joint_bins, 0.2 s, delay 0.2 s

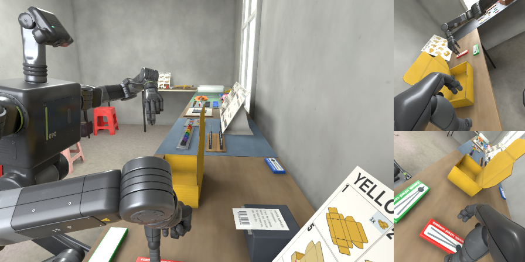R joints 74 54 -50 68 106 -93 -75, 536 -357 65, 0 0 -100, 6 100 0, 80, tips 15 -1 125, 23 94 125, 6 94 125, -10 41 66, -21 39 59. L joints 87 77 -58 128 115 -63 -19, 369 192 194, 6 -16 -99, -34 93 -17, 60, tips 15 -9 124, 23 -84 126, 6 -84 125, -10 -40 66, -21 -39 59. Torso joints 192. Base. Camera 631 -732 421, -7 96 -28, 100 7 0

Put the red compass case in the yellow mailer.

122 127 126 126 128 134 123 199 128 130 128 128 125 128 128 125 128 128 128 128 128 128 128 128 128 128 128 128 128 128 160 128 128 128 128 128 128 128 128 128 128 128 128 128 128 128 128 128 128 128
